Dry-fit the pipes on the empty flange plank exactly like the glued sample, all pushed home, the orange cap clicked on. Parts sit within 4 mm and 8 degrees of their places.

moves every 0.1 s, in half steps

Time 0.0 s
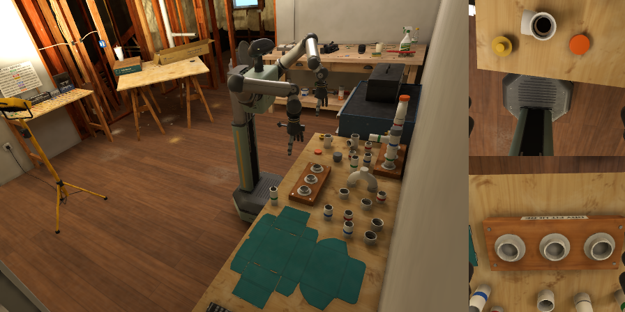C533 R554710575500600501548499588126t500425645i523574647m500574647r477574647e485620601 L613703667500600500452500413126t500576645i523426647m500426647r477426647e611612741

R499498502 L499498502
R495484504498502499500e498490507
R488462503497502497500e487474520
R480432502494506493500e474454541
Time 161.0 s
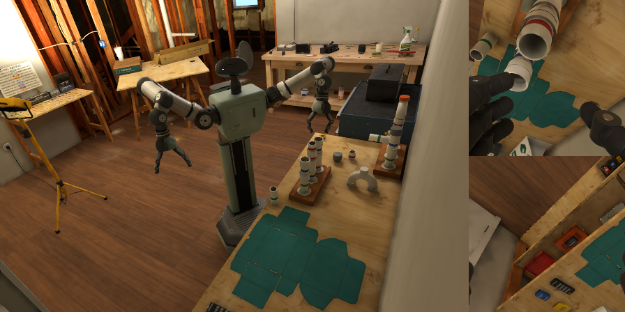C533 R404676507506599485596499528126t500425645i523574647m500574647r477574647e373607589 L585682562486593467599511489058t500538645i523463646m500463647r477463646e615627656

L575568464523418506500e488486443
L578588474523418506500e498508440
L577594499518438503500e511528466
L574600525509462502500e525546501
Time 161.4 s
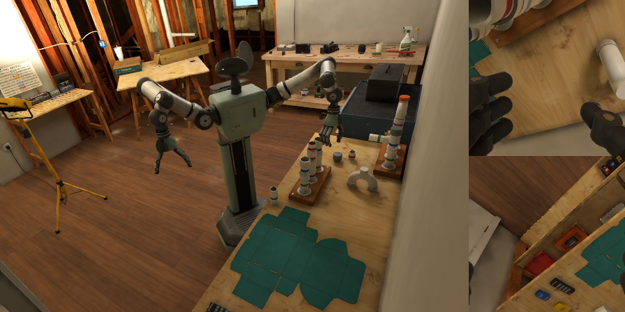C533 R404676507506599485596499528126t500425645i523574647m500574647r477574647e373607589 L601699557497598478589513545059t500539645i523462646m500462647r477462646e614628646

L569598553502484499500e534560538
L560594572500496500500e536572560
L555590582
L553588585
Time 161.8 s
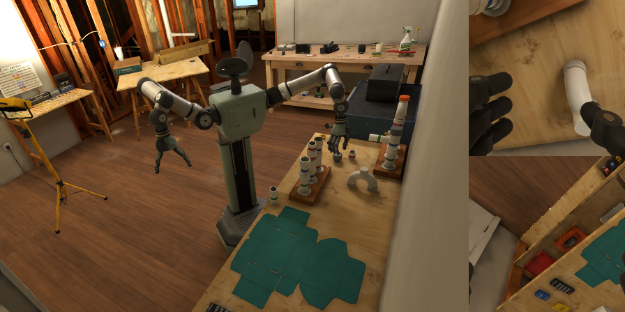C533 R404676507506599485596499528126t500425645i523574647m500574647r477574647e373607590 L615720570498598479585513551059t500539645i523462646m500462647r477462646e621643658

L551588583
L547592584
L534590582e503582574
L519592582e497582570
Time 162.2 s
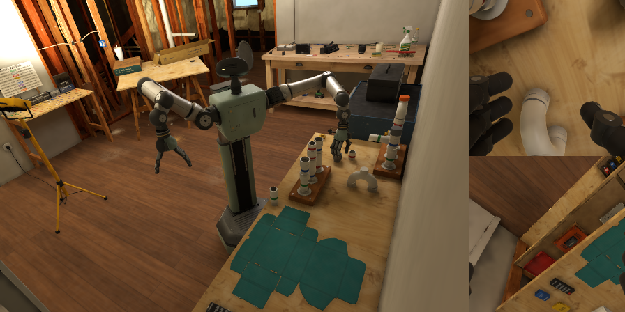C533 R404676507506599485596499528126t500425645i523574647m500574647r477574647e373607589 L624740588498598479585513551059t500539645i523462646m500462647r477462646e623660675

L500576566
L486552546
L484526523
L490510509
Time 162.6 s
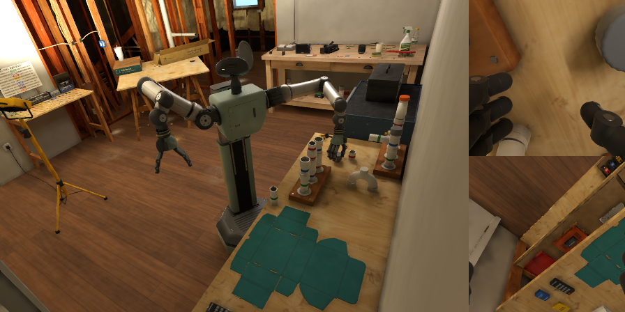C533 R404676507506599485596499528126t500425645i523574647m500574647r477574647e373607589 L623753599498598479585513551059t500539645i523462646m500462647r477462646e621669685

hold
hold
hold
R499494502 L501492502
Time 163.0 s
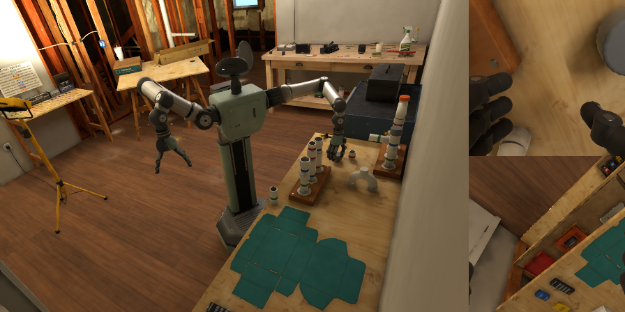C533 R404676507506599485596499528126t500425645i523574647m500574647r477574647e373607589 L623753599498598479585512551059t500539645i523462646m500462647r477462646e621669685

R499484502e501484498 L501482502e501484496
R499470502e499470498 L498470501e501466496
R499458502e499458498 L498458501e501456496
R497450503e504454499 L499448502e501456498
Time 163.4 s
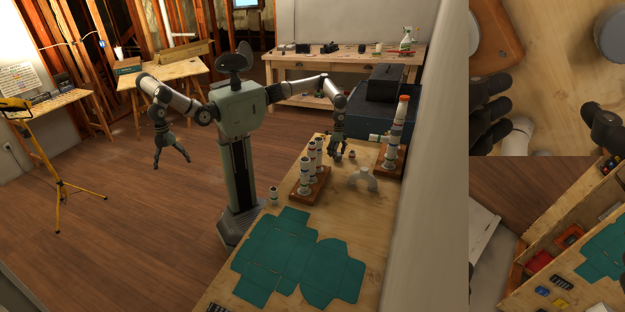C533 R404670507506599485596499528126t500425645i523574647m500574647r477574647e373601589 L623747598498598479585513551059t500539645i523462646m500462647r477462646e621664685

R497446503e506452500 L499446502e501456498
R499452502e504456499 L498452501e501456496
R501460502e501460496 L498458501e501458496
R498460501e501460496 L500458500e501458496
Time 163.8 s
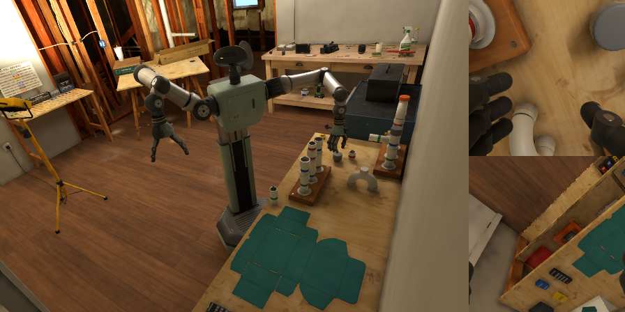C533 R404659507506599485596499528126t500425645i523574647m500574647r477574647e374591590 L623735598498598479585513551059t500539645i523462646m500462647r477462646e621654685

R499460502e501458498 L499458502e501458498
R499458502e501458498 L499458502e501458498
R497456503e501458498 L499456502e501458498
R497456503e501458498 L501456502e501456496
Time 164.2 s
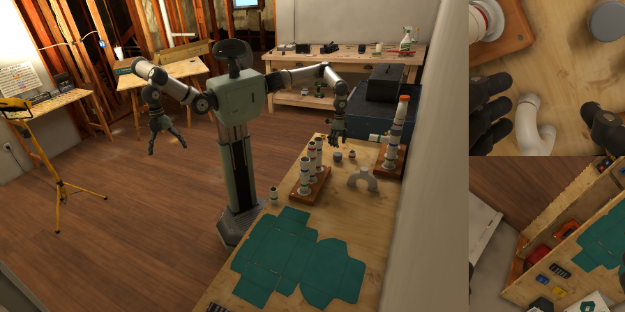C533 R404651507506599485596499528126t500425645i523574647m500574647r477574647e374582590 L623728599498598479585512551059t500539645i523462646m500462647r477462646e621646685

R499460502e499458498 L499458502e501456496
R499460502e501458498 L498458501e501456496
R499460502e499460498 L499462502e501458496
R499470502e496464495 L499470502e501458496
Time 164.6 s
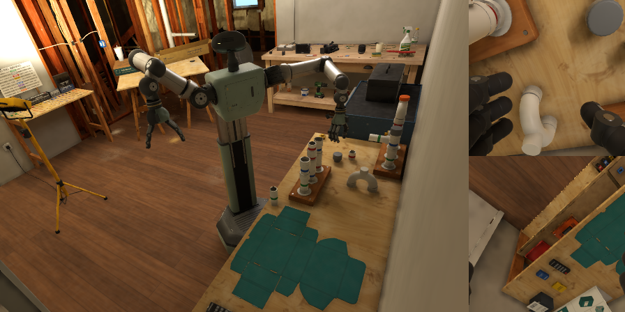C533 R404641507506599485596499528126t500425645i523574647m500574647r477574647e374574590 L623718599498598479585512551059t500539645i523462646m500462647r477462646e621636685

R499484502e496478495 L499482502
hold
hold
hold
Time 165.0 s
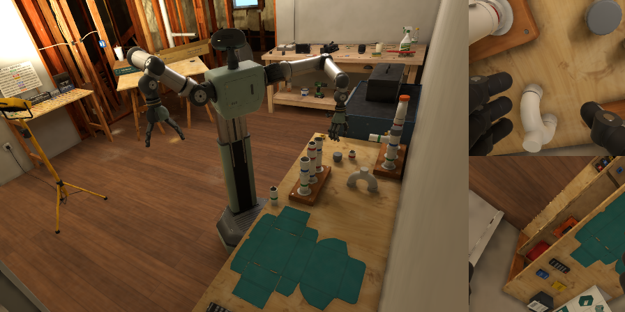C533 R404640507506599485596499528126t500425645i523574647m500574647r477574647e373571589 L623717599498598479585513551059t500539645i523462646m500462647r477462646e621633685

hold
L501500504502498499500
L513514511504490499500
L529534523504480501500
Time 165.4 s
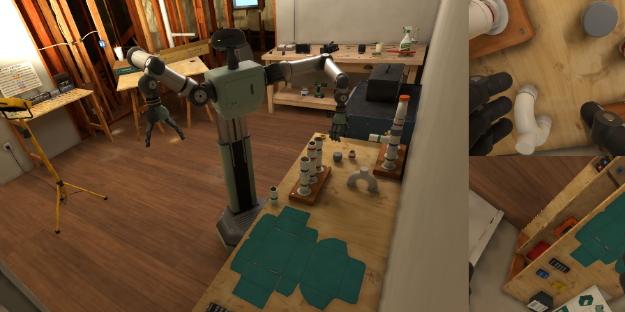C533 R404640507506599485596499528126t500425645i523574647m500574647r477574647e373571589 L625720600499598481582511556059t500539645i523462646m500462647r477462646e621633684

L548556536509466504500
L563572546511456503500
L573584552513452502500
Re501500496 L576586553515450502500e508508471
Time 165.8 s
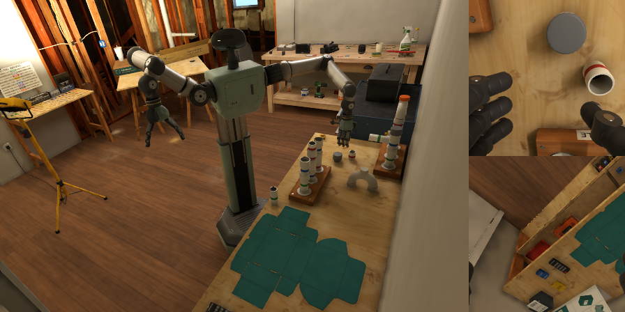C533 R404640507506599485596499528126t500425645i523574647m500574647r477574647e373571589 L637734609501599489563508577060t500539645i523462646m500462647r477462646e622634683

L573582552513450502500
L574586554513448502500
L556566542511462501500
L537540527506474500500
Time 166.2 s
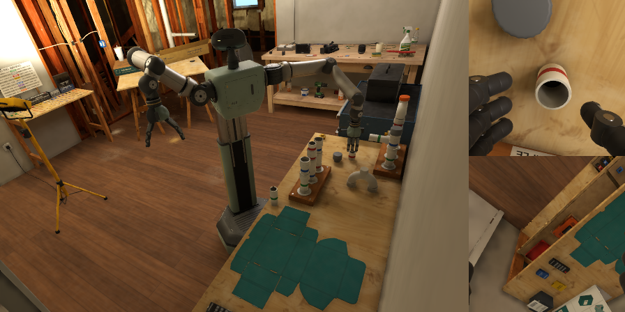C533 R404640507506599485596499528126t500425645i523574647m500574647r477574647e373571589 L653751620500600499532501595060t500539645i523462646m500462647r477462646e624636674

L517518516504486501500
L504504507502496499500
hold
hold
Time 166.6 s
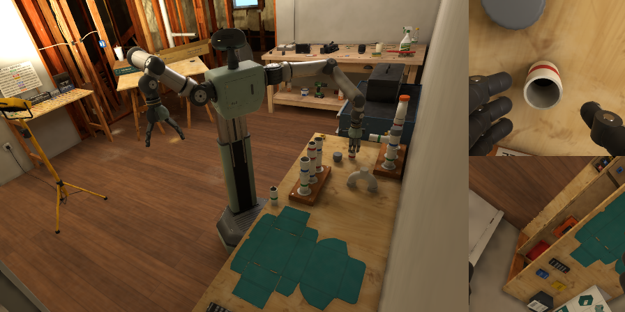C533 R404640507506599485596499528126t500425645i523574647m500574647r477574647e373571589 L654753621500600501528499596060t500539645i523462646m500462647r477462646e624637672

hold
hold
L498498499
hold
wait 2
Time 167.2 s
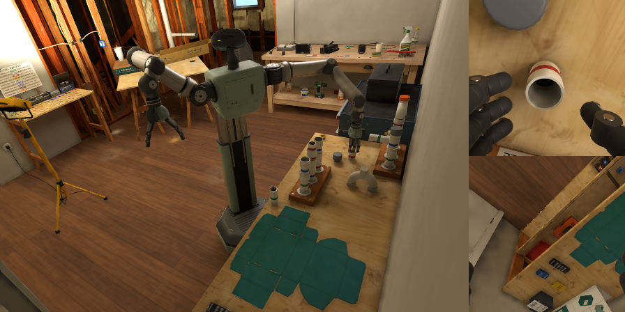C533 R404640507506599485596499528126t500425645i523574647m500574647r477574647e373571589 L654753621500600501529499596060t500539645i523462646m500462647r477462646e624637672

L496520501
L496542501t500498500i500502500m500502500r500502500
L496552501i500501500m500501500r500501500
L498546499t500493500i500504500m500504500r500504500e500522477
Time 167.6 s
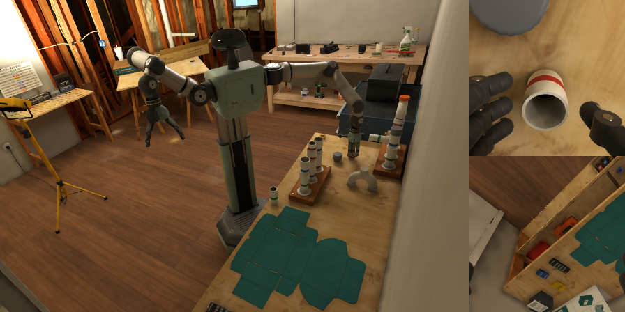C533 R404640507506599485596499528126t500425645i523574647m500574647r477574647e373571589 L654761621500600501529499596058t500538645i523463646m500463647r477463646e625639668

L498528499t500498500i500502500m500503500r500502500e499518488
Lt500495500i500505500m500506500r500505500
Lt500493500i500508500m500508500r500508500
Lt500490500i500511500m500510500r500511500
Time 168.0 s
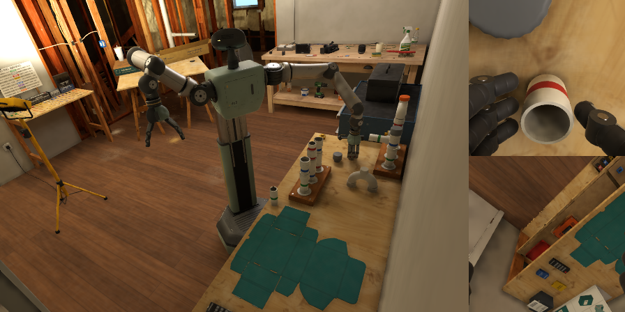C533 R404640507506599485596499528126t500425645i523574647m500574647r477574647e373571589 L654764620500600500529499596045t500532645i523469646m500469647r477469646e624642667

L499498502t500488500i500512500m500511500r500512500
Lt500489500i500512500m500512500r500512500
Lt500493498i500501499m500504499r500501499
Lt500485494i500503498m500510497r500503498
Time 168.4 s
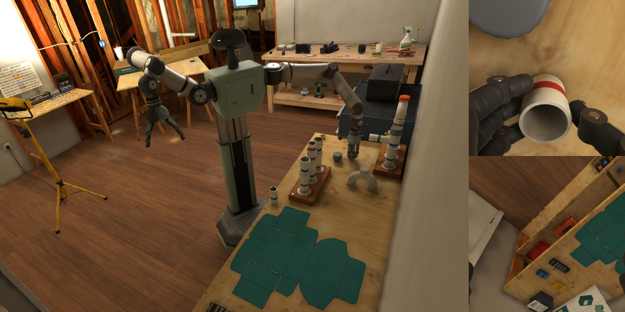C533 R404640507506599485596499528126t500425645i523574647m500574647r477574647e373571589 L654764620500600500529499596037t500526645i523479646m500472648r477479646e624642667

Lt500477490i500506497m500515495r500506497
Lm500517495
Lt500478492i500508498m500523493r500510497
Lm500525493r500511497
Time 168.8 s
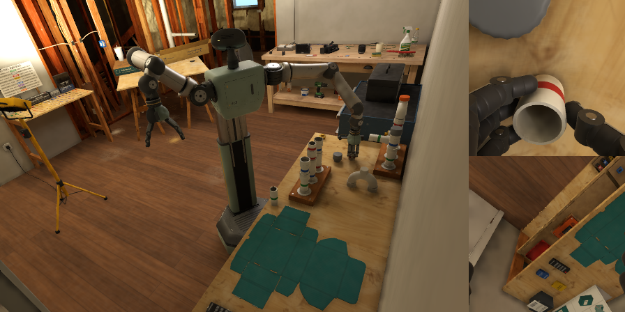C533 R404640507506599485596499528126t500425645i523574647m500574647r477574647e373571589 L654764620500600500529499596035t500522643i523484644m500470647r477479645e624642667

hold
Li500504499
L498494501
L496476499
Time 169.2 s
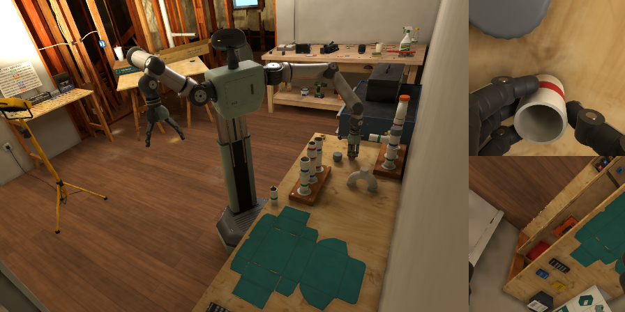C533 R404640507506599485596499528126t500425645i523574647m500574647r477574647e373571589 L653764620500600501529499596035t500523644i523484644m500470647r477480645e624642667

L489452497
L470424488498504501500
L450406479498506501500
L434400473500508500500
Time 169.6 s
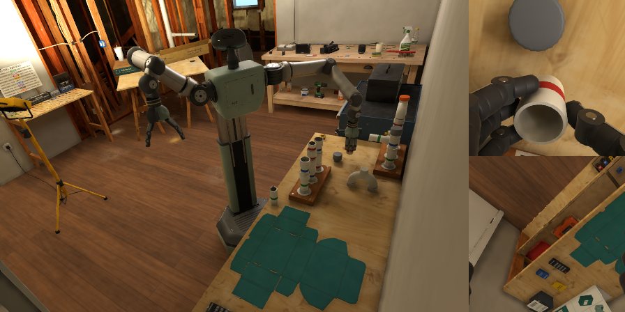C533 R404640507506599485596499528126t500425645i523574647m500574647r477574647e373571589 L648750617500600499531501595035t500523644i523484644m500470647r477480645e624637675

L425402471501508502500
L422402468499508502500
L424402466499510502500
L424402466499510502500
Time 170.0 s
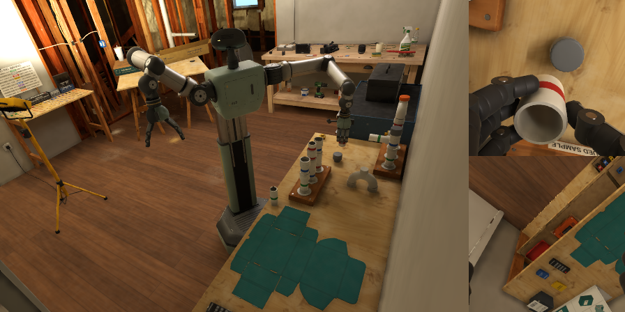C533 R404640507506599485596499528126t500425645i523574647m500574647r477574647e373571589 L632729610500600498537502593035t500523644i523484644m500470647r477480645e623634679

L426408467501508502500
Re502500499 L443430477501506502500e504474478
L462452484e501466483
L472460489500502500500e502468485
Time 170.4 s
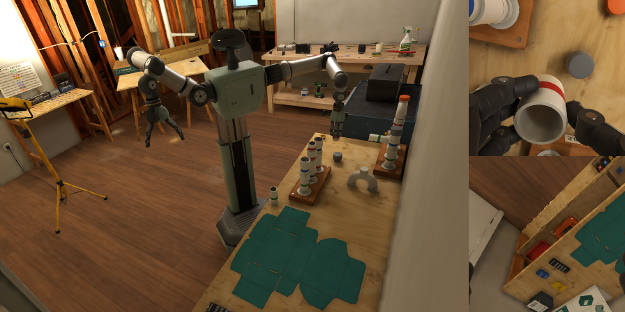C533 R404640507506599485596499528126t500425645i523574647m500574647r477574647e373571589 L619713604499600498542502591035t500523644i523484644m500470647r477480645e623630677

L473462491500504500500e500468485
L473466491e501466487
L469456486498504501500e499464482
L448432477498506501500e497444474
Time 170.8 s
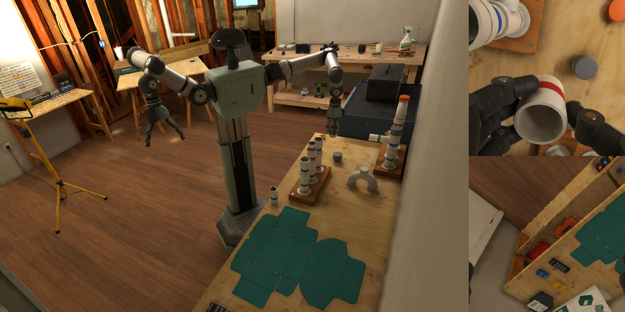C533 R404640507506599485596499528126t500425645i523574647m500574647r477574647e373571589 L613704601499600497544503590035t500523644i523484644m500470647r477480645e623623674

L429412468498508501500e493428462
L422408466499510502500e488424458
L419424465499510502500
L427484469499508502500
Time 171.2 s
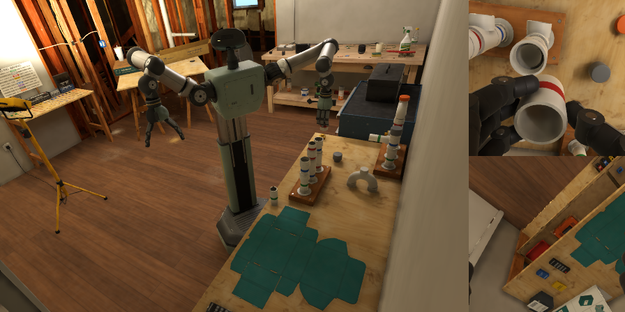C533 R404640507506599485596499528126t500425645i523574647m500574647r477574647e373571589 L596688593499600496550504586035t500523644i523484644m500470647r477480645e621608666

L443538477499506502500
L472558489
L493548498
L501526502t500479492i500503499m500525492
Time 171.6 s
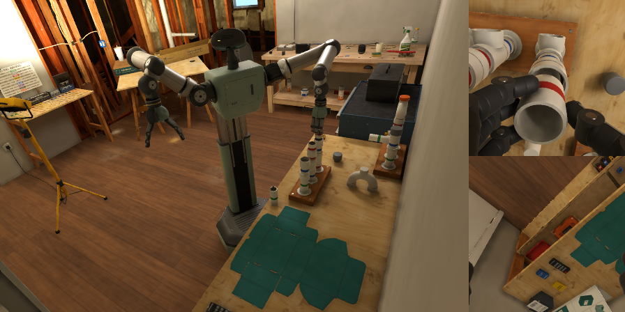C533 R404640507506599485596499528126t500425645i523574647m500574647r477574647e373571589 L591698591498600496552505585035t500523644i523484644m500470647r477480645e621608658

hold
hold
hold
L499500502
